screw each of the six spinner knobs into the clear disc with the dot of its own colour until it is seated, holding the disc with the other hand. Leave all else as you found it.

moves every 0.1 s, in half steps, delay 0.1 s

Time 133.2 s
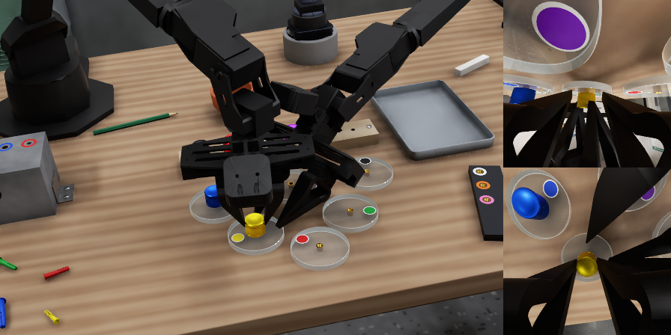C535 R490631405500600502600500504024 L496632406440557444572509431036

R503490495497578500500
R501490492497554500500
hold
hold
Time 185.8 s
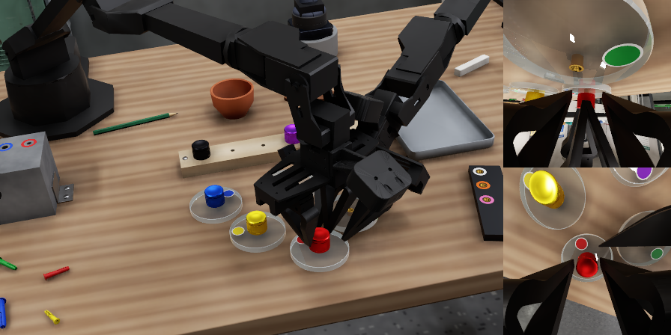C535 R509631396500600502559498580031 L516632398447558438579509440036

R506470498495362494500
R505470496495400494500
hold
R506470495
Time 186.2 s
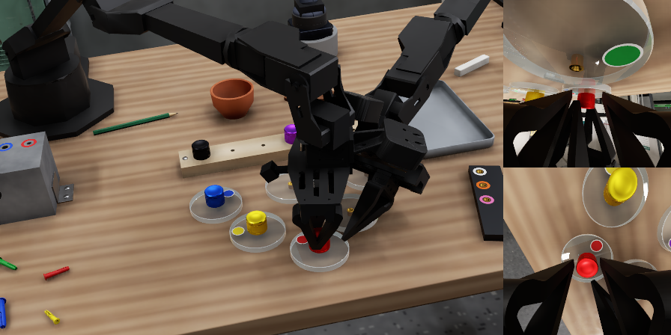C535 R509631396500600502497498600031 L516632398447558438579509440036

hold
hold
R506470495496544495469
R506470495497592497500
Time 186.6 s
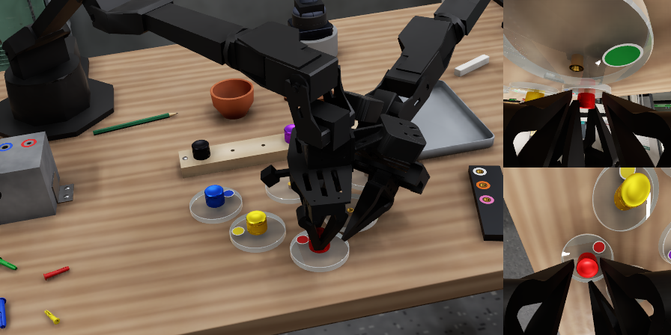C535 R509631396500600502489498599031 L516632398447558438579509440036

R506470495497630497500
R506470495497640497500
R508470494497644497500
R508470494497644497500
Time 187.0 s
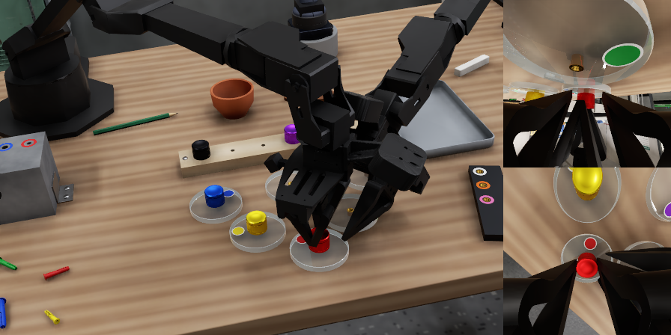C535 R509631396500600502547498588023 L516632398447558438579509440036

R508470494497644497500
R508470494497644497500
R508472494496644498500
R506472492495644497500
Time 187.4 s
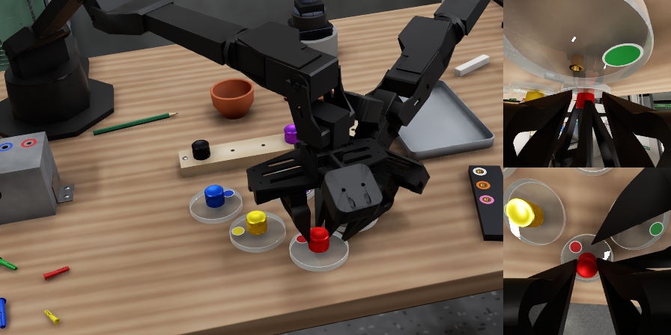C535 R509631396500600503599500515023 L516632398447558438579509440036

R506472492495644497500
R506472492495644497500
R506472495497646497500
R506472495497644497500
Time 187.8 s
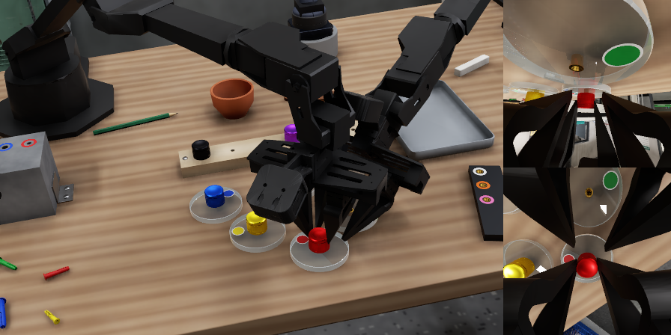C535 R509631396500600502584501445023 L516632398447558438579509440036

R506472495497644497500
R506472495497638497500
R506472495496600495500
hold
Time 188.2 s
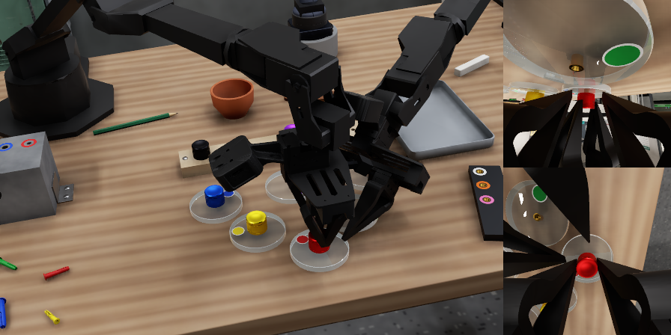C535 R509631396500600502517502401023 L516632398447558438579509440036

hold
hold
R506470495495458494510
R506468495495410494508
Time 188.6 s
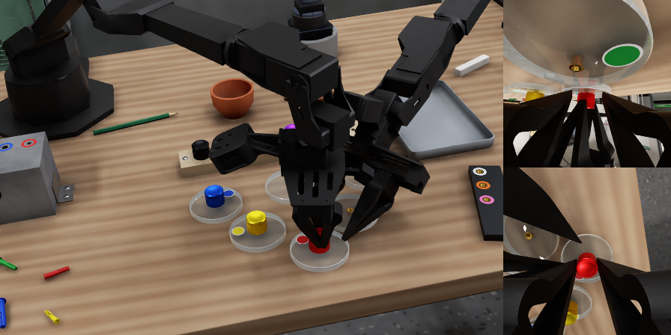C535 R509631396500600502494502400023 L516632398447558438579509440036

R506468495495372494500
R506466495495360494500
R508466494494358492500
R509466492494358492500
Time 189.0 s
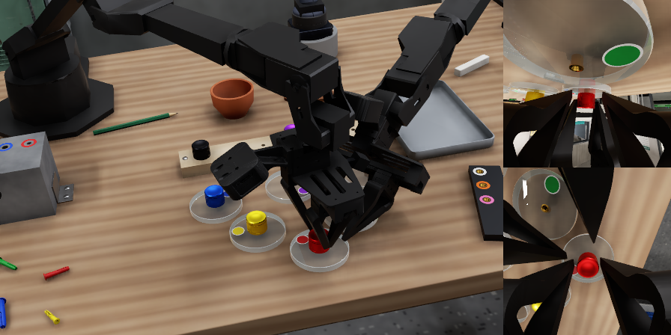C535 R509631396499600503559502420032 L516632398447558438579509440036

R509468492494358492500
R509466492494358492500
R508468494494358492500
R508468494494356492500
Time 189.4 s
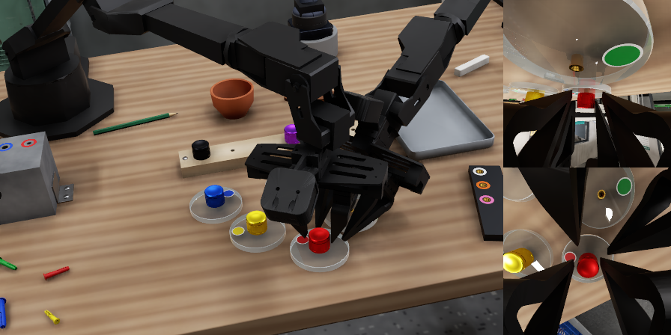C535 R509631396499600502599501488032 L516632398447558438579509440036

R508468494494356492500
R508468494494364492500
R508468494494404492500
R508468494495448494500
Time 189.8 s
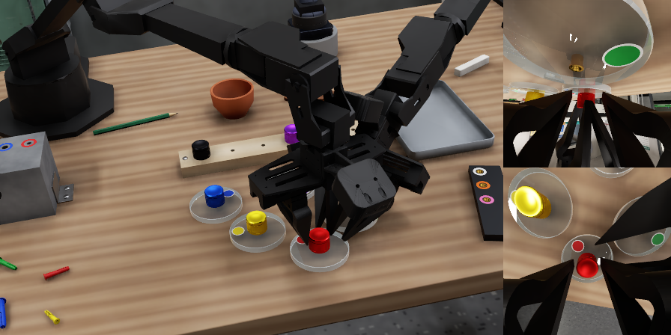C535 R509631396500600502582499557032 L516632398447558438579509440036

hold
hold
R508470494495524494468 L503508503502500499500
R508472494496552495500 L504516505503500497500
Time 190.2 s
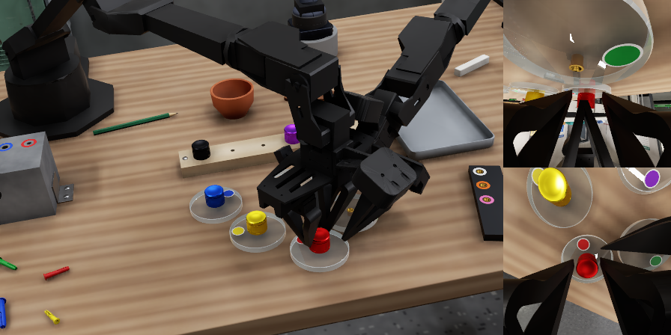C535 R509631396500600502568498573031 L516632398447558438579509440036

R508476494495576497500 L505524506
R506478495496586498500 L505528506505500496500
R505482496496592498500 L506530508
R503486495497596500500
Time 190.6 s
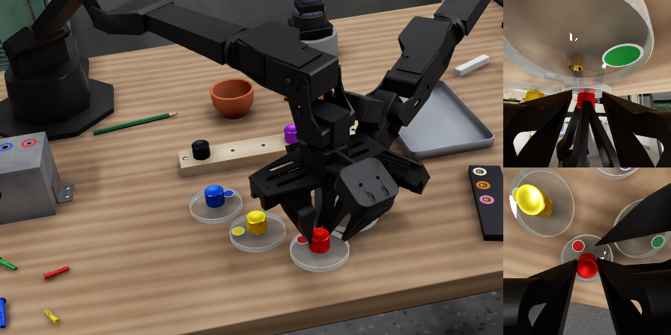C535 R509631396500600502589499546024 L516632398447557438579509440036

R505486496497592497500
R505486496497580497500
R506486495497554497500
hold
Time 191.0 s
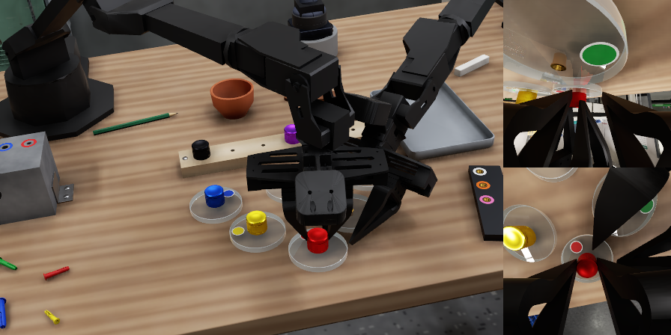C535 R509631396499600502600501497024 L518632396448557437580509441035

hold
hold
R506474492496502495512 L489490509500502500500
R507464489495500494500 L491456495494500505500
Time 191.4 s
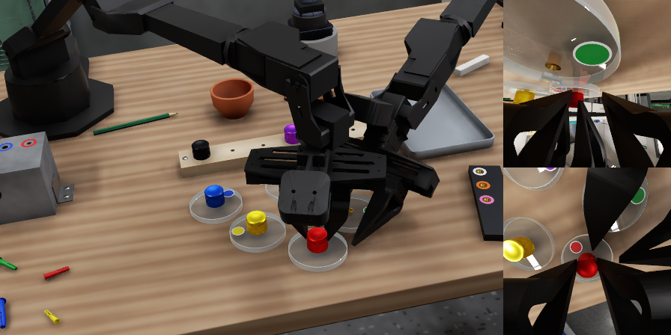C535 R508631396499600503599501485024 L518632395448557437580509441035

R507462489 L491450492492500506500
L491448492
hold
hold
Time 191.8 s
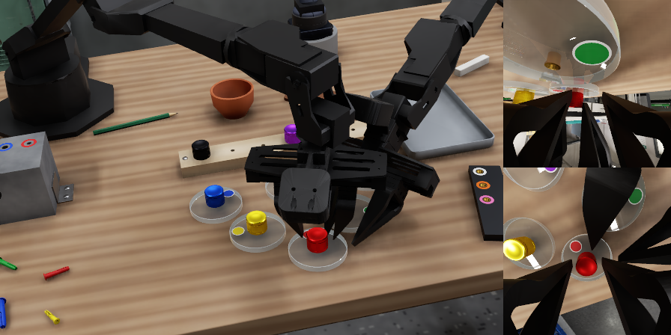C535 R509630396499600503599501485036 L518632395448557437581509441036

hold
hold
R506446492492500491504 L495426497
R506424492491502489500 L501404502491500508500
R509412498490502488500 L520384512494498505500
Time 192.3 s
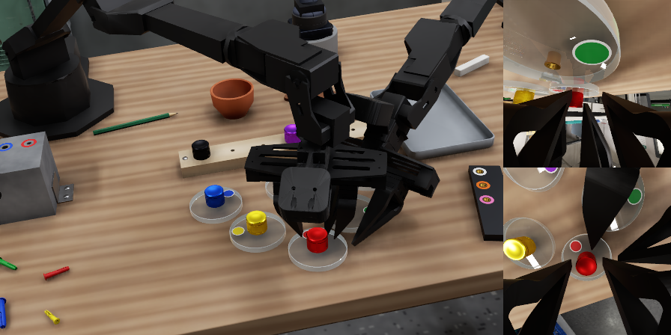C535 R509630396499600503599501485039 L518631395448557437581509441036

R510408502491502486500 L539368522495498504500
R509420511494502487500 L560368536500496500500
R511434517497504487500 L579382546503494497500
R512442524500506487500 L590408553508494494500
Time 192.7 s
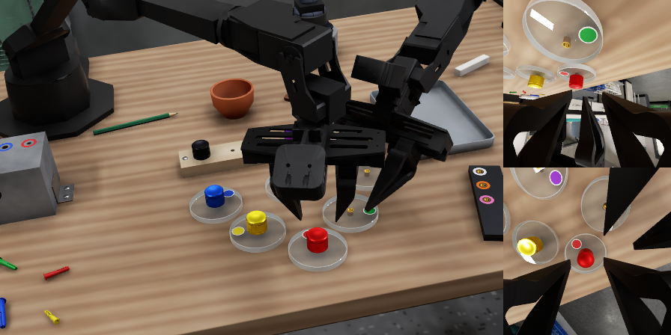C535 R509624397502600502599498484040 L524621401449560438581509442036

R514446533501508486500 L588432554509494492500
R515448553507512484500 L575452547508496494500
R518450576513516479500 L556462537506496495500
R523448603520524474500 L535462521
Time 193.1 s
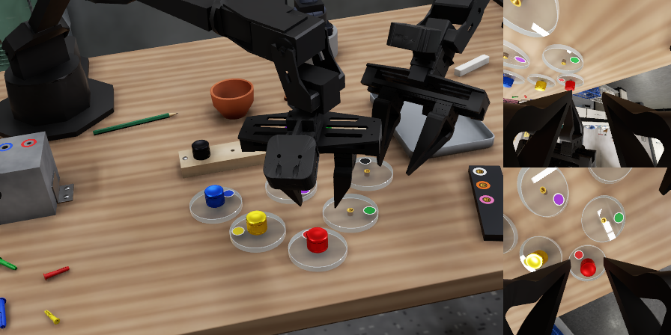C535 R509622403506600506598495478040 L537617410455568442583508445036

R526448623524532470500
R530446638526538468500
R530448644527542467500
R528452645529544469500
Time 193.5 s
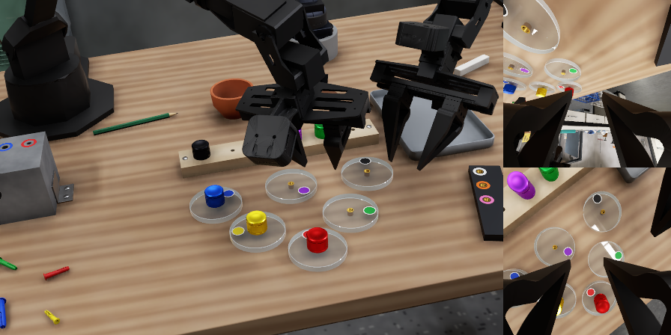C535 R512620421520596518591488460040 L539618412457570443583507445036

R525456640531544472500
R522464627529542476500
R520472613526538481500
R517478590520530486500
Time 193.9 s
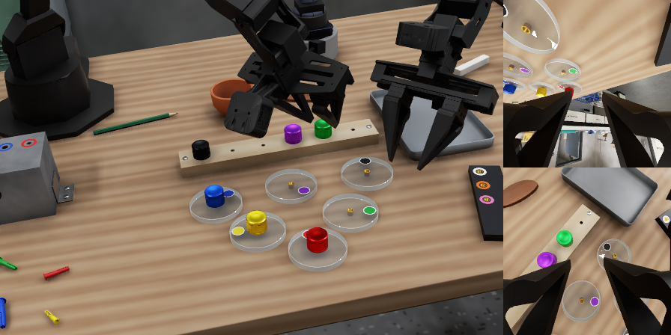C535 R515618442536589528577488437040 L539618412457570443583507445036

R513480569514524489500
R510478544508514491500
R508474522
hold
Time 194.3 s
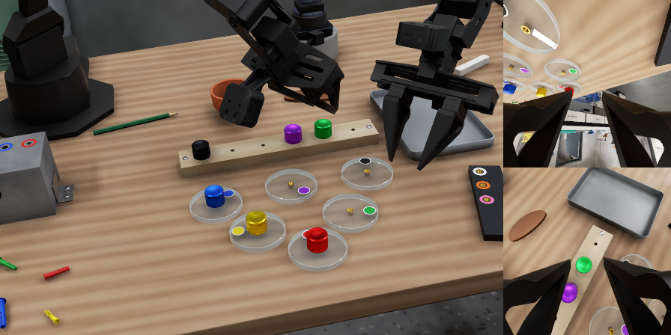C535 R516620453542585531569492428040 L539618412457570443583507445036

hold
R511498501502502499500
R516522500504502502500
R516540500507502505500
R516540500504500505500
